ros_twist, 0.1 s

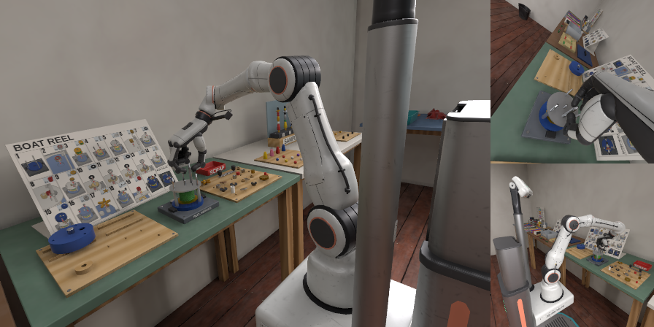R 611 18 122, 2 6 -100, 23 97 7, 5, tips 24 47 155, 25 87 157, 9 61 103, -14 58 90, -31 57 82. Base. Camera -160 533 426, 66 -69 -30, -74 -67 -8

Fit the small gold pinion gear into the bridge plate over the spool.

twist: {linear: {x: 0.001, y: -0.011, z: 0.132}, angular: {x: 0.00, y: 0.00, z: 0.00}}
gripper: {position: 0.006}
thumb: {thumb_x: 0.000, thumb_y: 0.000, thumb_z: 0.000}
index: {index_x: 0.000, index_y: 0.000, index_z: 0.000}
middle: {middle_x: 0.000, middle_y: 0.000, middle_z: 0.000}
ring: {ring_x: 0.000, ring_y: 0.000, ring_z: 0.015}
little: {little_x: 0.001, little_y: -0.003, little_z: 0.011}
cmd_vel: {linear: {x: 0.000, y: 0.000}, angular: {z: 0.00}}
